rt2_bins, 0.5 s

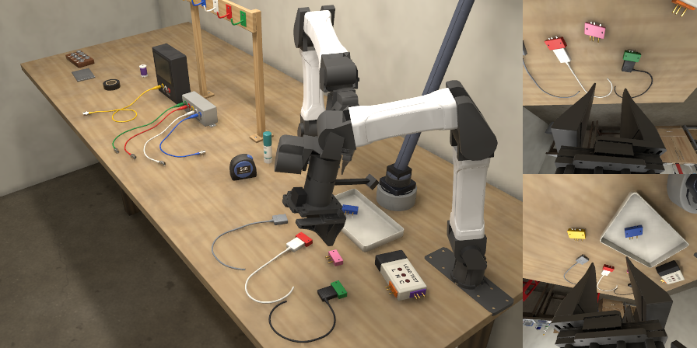R 160 -70 120, 23 14 -96, -69 72 -6, 52. L 322 134 127, 21 -2 -98, 19 98 2, 46. Camera 858 848 888, -39 -73 -56, -87 50 -4

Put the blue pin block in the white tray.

1 128 128 128 128 128 128 78 128 128 128 128 128 128 99
